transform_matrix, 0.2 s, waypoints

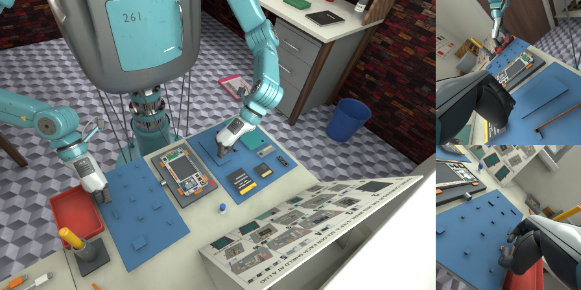R 360 -284 22, 0 0 -100, 100 0 0, 5, tips 18 33 106, 18 61 108, 7 44 74. L 440 65 51, 0 0 -100, -9 100 0, 0, tips 21 -44 80, 17 -47 124, 6 -44 74. Base. Camera 761 -257 641, -47 42 -77, 58 81 9
right matrix: 0.003 1.000 0.001 0.360 1.000 -0.003 0.002 -0.284 0.002 0.001 -1.000 0.022; gripper: 0.005; thumb: 0.018 0.033 0.106; index: 0.018 0.061 0.108; middle: 0.007 0.044 0.074
left matrix: -0.996 -0.091 0.003 0.440 -0.091 0.996 0.000 0.065 -0.003 -0.001 -1.000 0.051; gripper: 0.000; thumb: 0.021 -0.044 0.080; index: 0.017 -0.047 0.124; middle: 0.006 -0.044 0.074
base: 0.000 0.000 0.000

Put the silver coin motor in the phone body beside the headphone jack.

right matrix: 0.010 1.000 0.003 0.360 1.000 -0.010 0.001 -0.284 0.001 0.003 -1.000 0.008; thumb: 0.018 0.032 0.106
left matrix: -0.996 -0.090 0.003 0.439 -0.090 0.996 -0.001 0.064 -0.003 -0.001 -1.000 0.051; index: 0.017 -0.047 0.125
base: 0.000 0.000 0.001
